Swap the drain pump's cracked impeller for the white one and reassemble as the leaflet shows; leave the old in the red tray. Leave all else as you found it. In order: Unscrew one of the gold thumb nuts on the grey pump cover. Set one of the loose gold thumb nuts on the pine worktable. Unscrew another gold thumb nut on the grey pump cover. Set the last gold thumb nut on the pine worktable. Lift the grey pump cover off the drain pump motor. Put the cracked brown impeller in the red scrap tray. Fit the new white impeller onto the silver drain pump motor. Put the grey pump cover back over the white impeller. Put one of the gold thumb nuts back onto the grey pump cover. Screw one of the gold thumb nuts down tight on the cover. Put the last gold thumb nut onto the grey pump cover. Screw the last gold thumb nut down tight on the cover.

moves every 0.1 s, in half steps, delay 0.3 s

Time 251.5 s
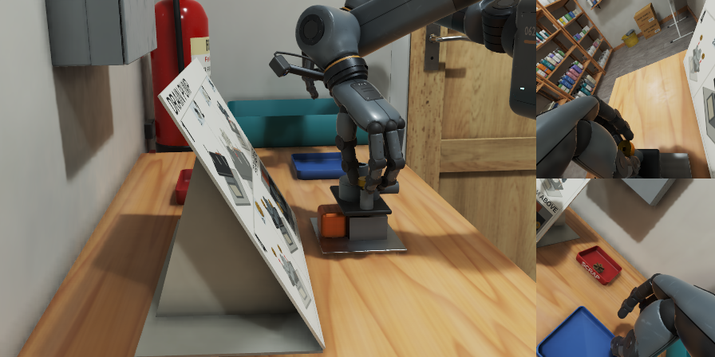C516 R527542572500600500402500481013t517526624i525567625m506544575r487540566e589498658 L532560460500600500439500579023t517473623i525434625m506432625r487460566e598481451

Lt501484495i499508497m500507496r500500497
R500500503 L499498504t501484495m500509497r500500497
L500498503502522501500i499509497m500510497r500500497
R502498501 L500498503502568501500r500500497e532480477
L500496503499606502500r500500497
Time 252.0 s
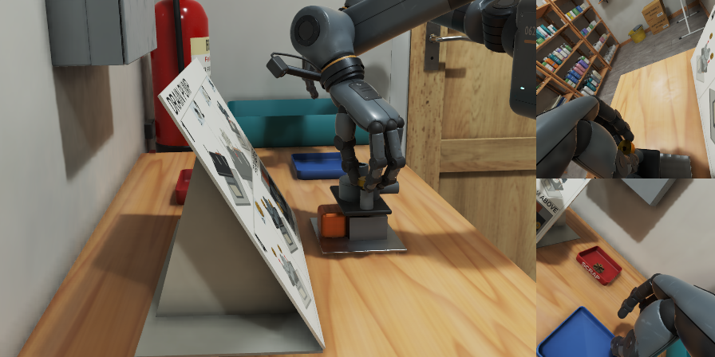C516 R527542572500600500402500481013t517526624i525567625m506544575r487540566e589497658 L532560460500600500437501578017t517469623i525436624m506433624r487460564e597481452

L500496503499618502500r500500497
L499496502500620503500e578490442
R500500497 L500496500500618503500t501485495r500499498
L501496498500618503500
L501496498500618503500t501484495i500505499r500499498e601520443
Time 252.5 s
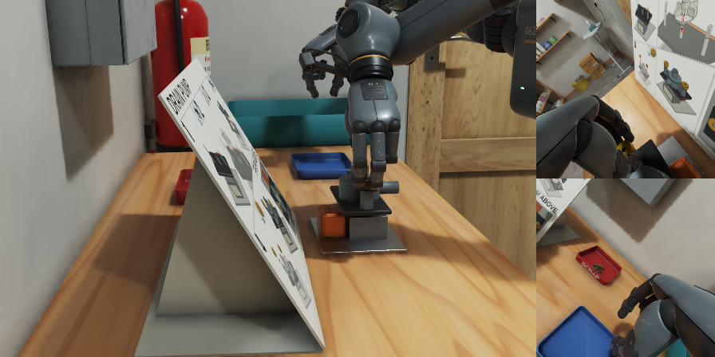C516 R527542572500600500402500481013t517526624i525567625m506544575r487540566e589497659 L533560461501600500510500600016t517469623i525438624m506434624r487460559e606477445

L503496497500616503500
L501496496500608503500
L501496496500598503500t501483495r500498499
L499496494502584501500e533502494
L499496494502574501500
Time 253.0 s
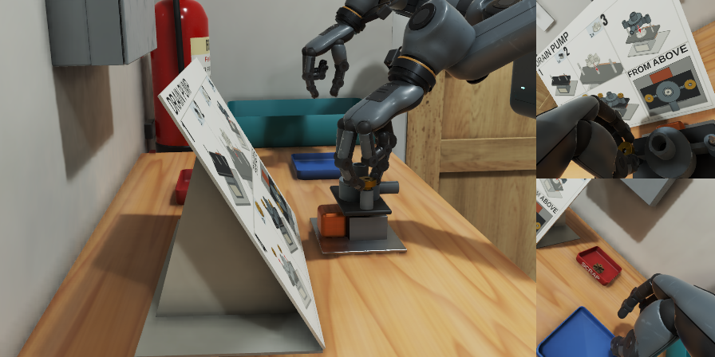C516 R527542572500600500402500481013t517526624i525567625m506544575r487540566e589497658 L534560463501600500593499537016t517470623i525439624m506435624r487459557e630480429

L498496496500568500500
L498496496500566500500e493510497
L498494496500566500500e485524493
L498494496503566500500e478532492
L498494496503570500500e469536493
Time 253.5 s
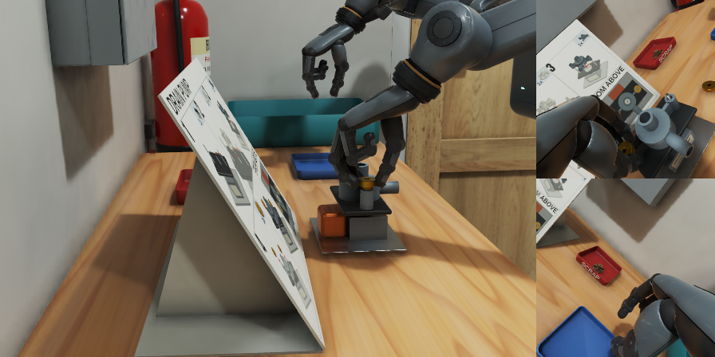C516 R527542572500600500402500481013t517526624i525567625m506544575r487540566e589497658 L535560462500600499593499464016t518470623i525439624m506435624r486457556e638482427

L500492497501586498500e450548495
L500492497501604498500
L498494499503614500500
L498492499503618500500t499485495i500507498
L497492500503618500500e397528548
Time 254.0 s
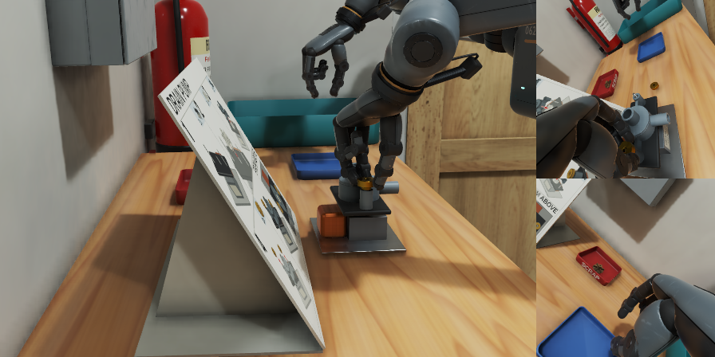C516 R527542572500600500402500481013t517526624i525567625m506544575r487540566e589497658 L535560461500600498548498412016t518468623i525438624m506434625r486457556e631491425

L499494502501620498500e401520559
R502500504 L498494506500620500500e409508565
L498494506500620500500
R503498503 L499494507498620499500e442498556
L498494509498620499500t499487496i500505499m500508497e456468554
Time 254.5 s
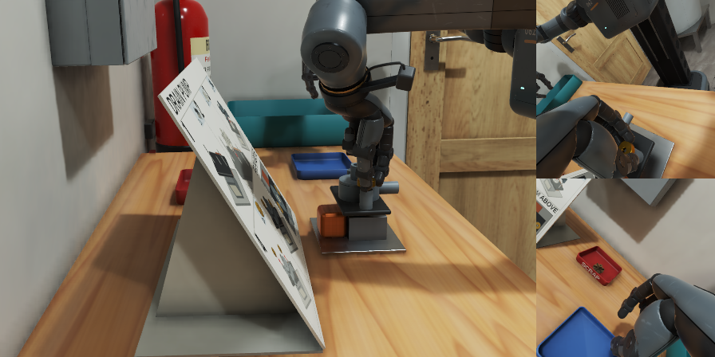C516 R527542572500600500402500481013t517526624i525567625m506544575r487540566e589497658 L534560460499600500443499418016t518469623i525438624m506434625r486457556e607500435

L498494509498620499500t500494498i500502499m500503499e473456543
L500494510498618499500t500499500i500499500m500499500e494464521
L502494510498580499500t500501500i500499500m500498500
L504494508498534499500t499501500i500499500m500498500
Lt499501500i500499500m500497500
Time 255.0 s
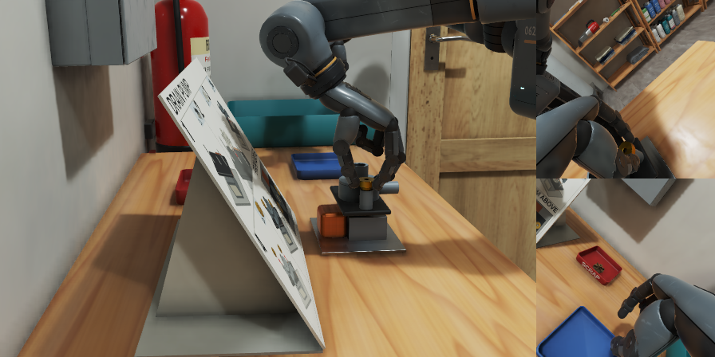C516 R527542572500600500402500481013t517526624i525567625m506544575r487540566e589497659 L533559459499600501401499514017t518470623i525438624m506435625r486457556e594496448

R498500499 L502498501t499503500i500496500m500495500
Lt499507500i501492500m500495500r500501505
L501500498500498500500t499507500r500503506
L501500498t499504500r500501505
Lt500501500i500499500r500501505
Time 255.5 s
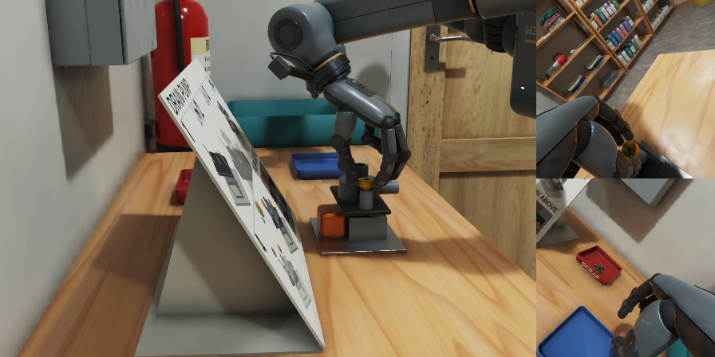C516 R527542572500600500402500481013t517526624i525567625m506544575r487540566e589497659 L533559461500600500408500539026t518474624i525433625m506429625r486457556e594493449

L500500500500496500500r500501505
L502498501500460500500
L503498500501414498500
L503498500501388498500e502510494
R501500498 L503498500501382498500
